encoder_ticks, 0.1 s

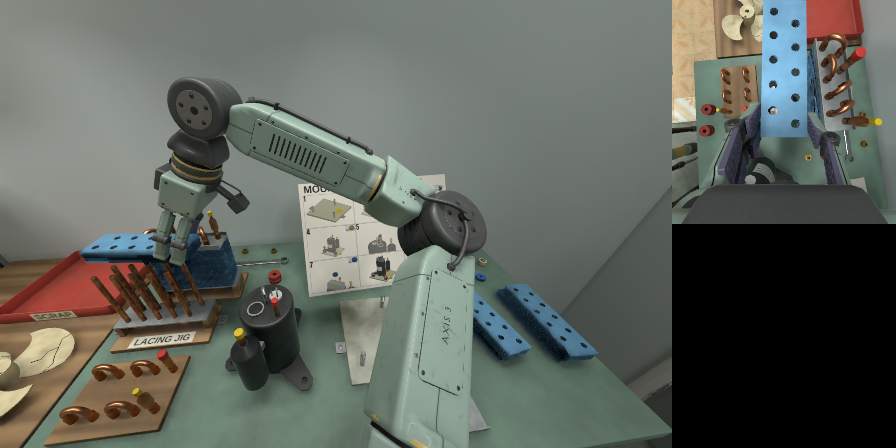R joints 12 110 -58 104 121 -85 -3, 474 390 245, -14 45 -88, 95 30 0, 55. Torso joints 591. Base. Head 17 33. Camera 242 26 492, 81 24 -54, 29 -96 0
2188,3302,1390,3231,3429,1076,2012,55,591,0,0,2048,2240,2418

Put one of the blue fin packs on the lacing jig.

2123,3292,1367,3181,3419,1066,1956,50,591,0,0,2048,2238,2418
